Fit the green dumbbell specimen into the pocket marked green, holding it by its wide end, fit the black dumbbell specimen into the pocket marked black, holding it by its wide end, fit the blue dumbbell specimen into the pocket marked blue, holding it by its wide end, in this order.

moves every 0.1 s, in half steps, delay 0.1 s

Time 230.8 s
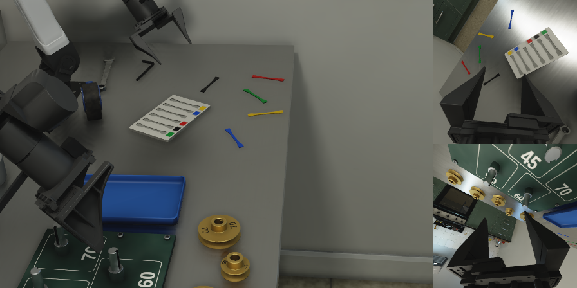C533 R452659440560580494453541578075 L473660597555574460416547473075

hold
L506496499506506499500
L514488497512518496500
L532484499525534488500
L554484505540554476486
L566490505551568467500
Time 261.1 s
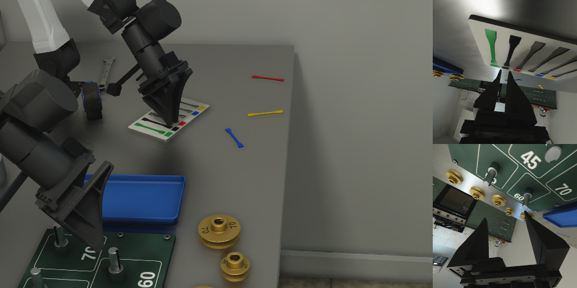C533 R452659440560580494453541578075 L475680560551575458563502578015

L583488452512550501500
L583498452512552501500
L584504450512554501500
L585510448512556501500
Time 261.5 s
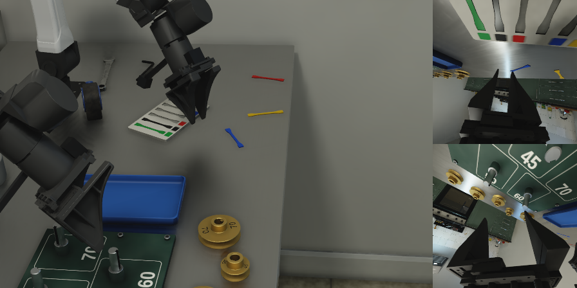C533 R452659440560580494453541578075 L489676553544576452576497565025

L585516448512556501500
L574526453510550499500
L556536463509542501500
L534540477507532500500
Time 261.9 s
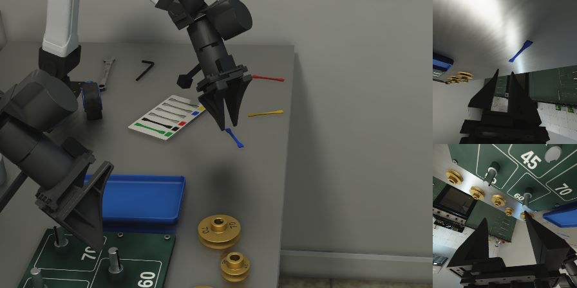C533 R452659440560580494453541578075 L504676545534577446589492546025

L522538486504522498500
hold
hold
hold
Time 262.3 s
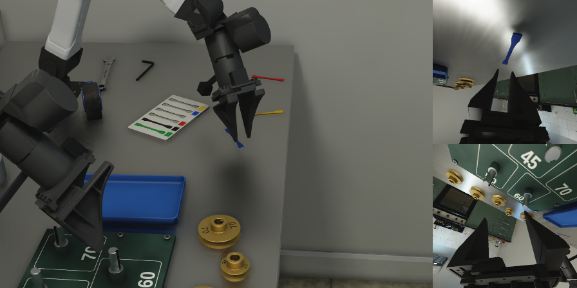C533 R452659440560580494453541578075 L508681542529579445593491535025

L510504492
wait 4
L509504494
hold
hold
L501512498501500506500
L492522502504498512500
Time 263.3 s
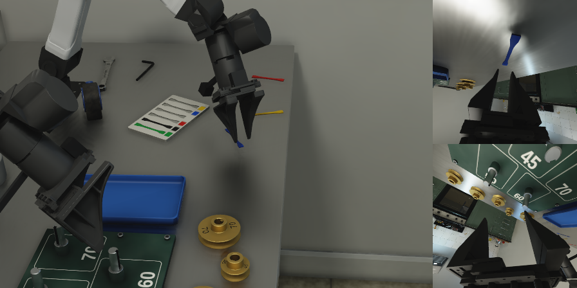C533 R452659440560580494453541578075 L508681542528579445594490534025

L493524500503496514500
L496524499
L496526502504496512500
L496526502504498512500
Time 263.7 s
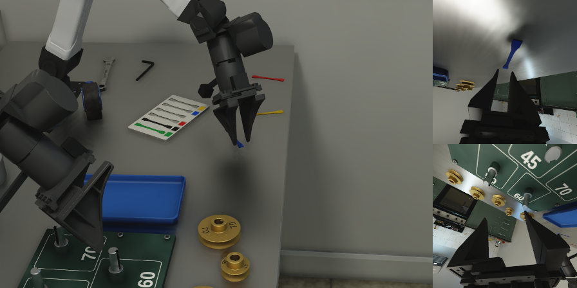C533 R452659440560580494453541578075 L508684542526580446594493534025

L498522503
hold
hold
L497516501501498506496
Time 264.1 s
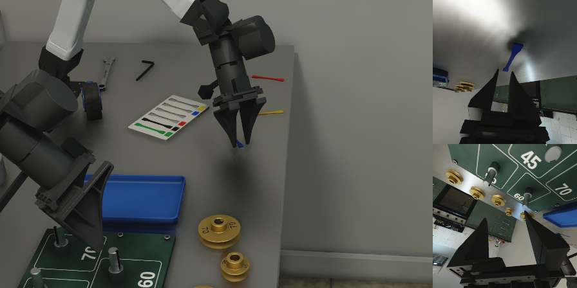C533 R452659440560580494453541578075 L508685542524581447594495534025

hold
L497516501501500506496
hold
L497516501501500506496
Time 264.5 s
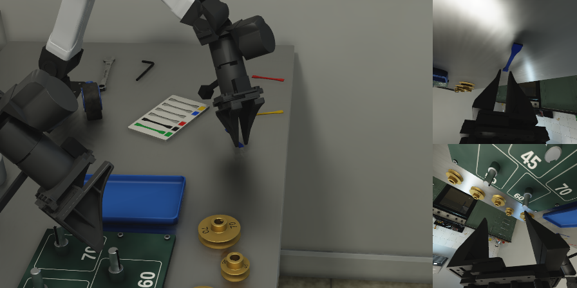C533 R452659440560580494453541578075 L508685542524581447594494534017

hold
L496516502501500506497
hold
L496516502501500506497
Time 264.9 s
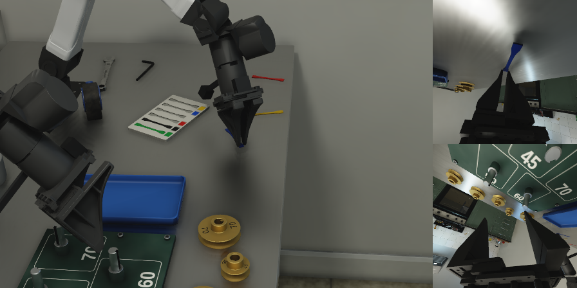C533 R452659440560580494453541578075 L508685542525581447594494534010

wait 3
L499482504501498503500
L499448512498494499500
L483430537496482495500
L465416561491468492500
